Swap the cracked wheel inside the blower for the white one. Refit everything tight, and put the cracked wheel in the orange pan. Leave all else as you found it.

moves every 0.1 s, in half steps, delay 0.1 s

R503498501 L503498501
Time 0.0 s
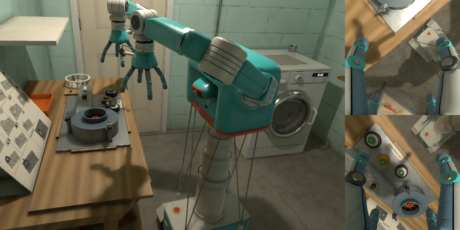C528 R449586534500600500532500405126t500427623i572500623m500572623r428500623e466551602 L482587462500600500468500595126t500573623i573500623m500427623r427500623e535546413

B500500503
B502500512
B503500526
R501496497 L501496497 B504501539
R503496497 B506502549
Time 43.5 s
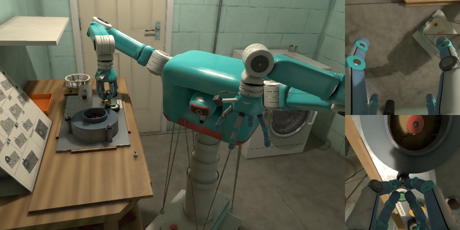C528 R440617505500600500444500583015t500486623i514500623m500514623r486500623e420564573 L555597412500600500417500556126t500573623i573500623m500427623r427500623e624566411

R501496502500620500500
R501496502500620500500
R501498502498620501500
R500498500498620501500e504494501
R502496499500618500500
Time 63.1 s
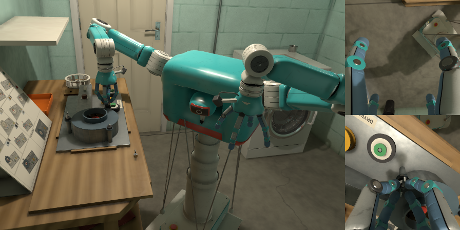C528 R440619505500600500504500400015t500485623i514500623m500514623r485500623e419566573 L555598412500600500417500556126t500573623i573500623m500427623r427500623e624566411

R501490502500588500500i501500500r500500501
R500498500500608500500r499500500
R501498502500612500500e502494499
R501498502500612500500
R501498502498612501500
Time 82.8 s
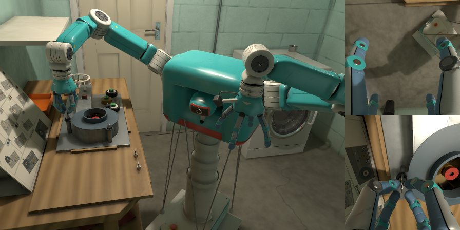C528 R409619475500600500580500439015t500485623i514500623m500514623r485500624e425553544 L555597412500600500417500556126t500573623i573500623m500427623r427500623e624565411

hold
hold
hold
R501496502501450502500
R501496502501400502500
R501498502500382500500
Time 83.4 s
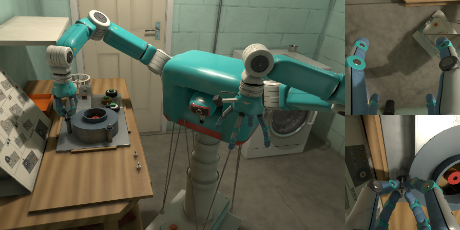C528 R409622475500600500587500451015t500485623i514500623m500514623r485500624e424555544 L555597412500600500417500556126t500573623i573500623m500427623r427500623e624565411

R501498502500380500500r501500499e492512502
R501498502501380502500
R503498501501380502500
R501498502502380499500i499500500
R501496502502380499500
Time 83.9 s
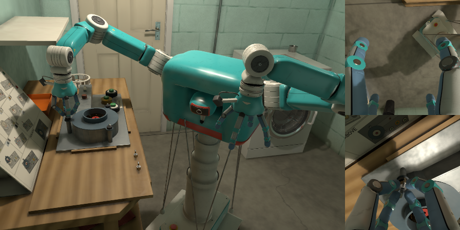C528 R409622475500600500582500557015t500485623i515500623m500514623r485500623e421559546 L555597412500600500417500556126t500573623i573500623m500427623r427500623e624565411

R500496500500382500500e496508501
R502498499498380501500r501500499
R502498499500380500500i499500500
R500498500501380502500r501500500
R502496499501380502500e496508501
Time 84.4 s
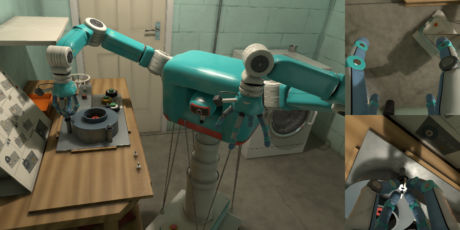C528 R409622475500600500485500599015t500485623i515500623m500514623r486500623e420562546 L555597413500600500417500556126t500573623i573500623m500427623r427500623e624565411

R503496501500378500500
R503498501500378500500
R502498499500380500500
R502496499500380500500e497506499
R503496501501380502500
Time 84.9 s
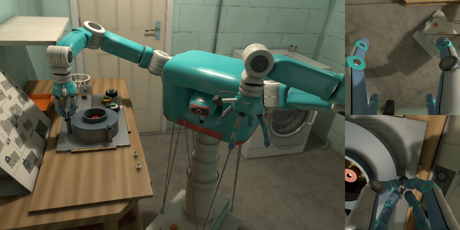C528 R409621475500600499405500530015t500485623i514500623m500514623r486500623e418566546 L555597412500600500417500556126t500573623i573500623m500427623r427500623e624565411

R503498501501380502500
R501498502502380499500
R501494502502380499500e497508499
R501490502501390502500
R501476502498430501500
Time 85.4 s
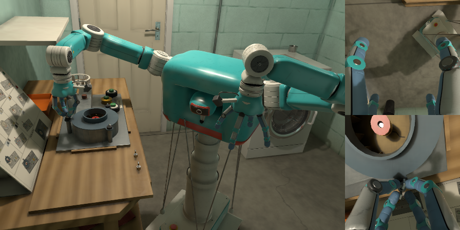C528 R409621475500600500432500427015t500485623i514500623m500514623r485500624e417568546 L555598412500600500417500556126t500573623i573500623m500427623r427500623e624565411

R500468500500482500500r502500499
R502474499500546500500
R503490501500594500500e506484500
R501498502500614500500r499500500
R501496502500620500500r499500500
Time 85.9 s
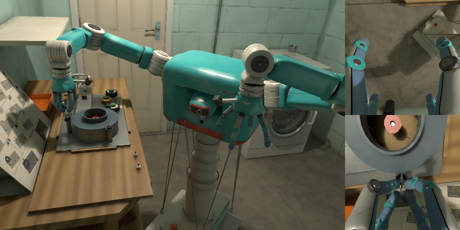C528 R409617475500600500428500430015t500486623i514500623m500514623r486500623e418566546 L555597412500600500417500556126t500573623i573500623m500427623r427500623e624565411

R501498502499620498500
R501498502497620499500e505488503
R501496502498620501500
R503496501500620500500
R501498502500620500500
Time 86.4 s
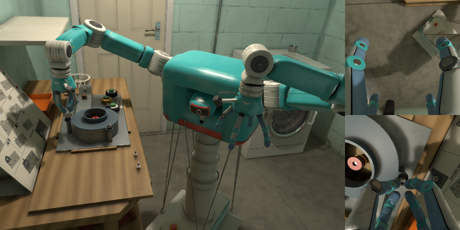C528 R409617475500600500403500523015t500486623i514500623m500514623r485500623e419563546 L555598412500600500417500556126t500573623i573500623m500427623r427500623e624566411

R501498502500618500500e506486500
R503496501498618501500
R503496501498620501500
R501498502499622498500
R499498503499620498500e510482497
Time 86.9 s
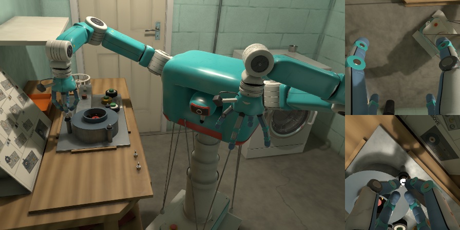C528 R409617475500600500489500599015t500486623i514500623m500514623r485500623e420560546 L555597412500600500417500556126t500573623i573500623m500427623r427500623e624565411

R501496502500620500500
R503494501498620501500
R501496502498620501500
R499498503500620500500
R501498502500620500500
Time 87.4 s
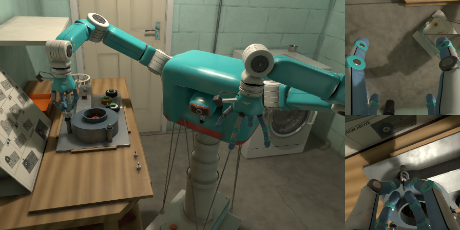C528 R409617475500600499585500553015t500486623i514500623m500514623r485500623e422557546 L555597412500600500417500556126t500573623i573500623m500427623r427500623e624565411

R503496501500620500500e511482494
R503496501497618499500
R500498500498612501500
R499516503500570500500
R501530502500526500500
